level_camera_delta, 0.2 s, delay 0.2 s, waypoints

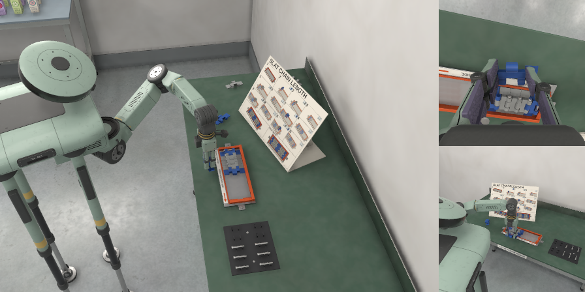R -56 1399 1236, 0 100 0, -33 0 94, 42. Base. Camera 2349, 0 73 68, 100 1 0

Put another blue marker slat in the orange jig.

R551500474500427499492 B500500500
